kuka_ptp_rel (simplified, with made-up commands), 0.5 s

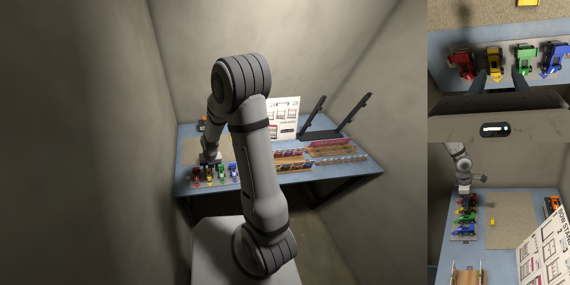R joints -21 29 130 1 22 16, 428 141 878, -1 0 -100, 7 -100 0, 51. Torso joints 532. Base. Head -3 48. Camera 2 146 1563, 67 -3 -74, -5 -100 0

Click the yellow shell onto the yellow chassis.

PTP_REL {A1 10.57, A2 8.34, A3 -19.17, A4 -0.10, A5 10.70, A6 -9.62}
GRIP(84.1)
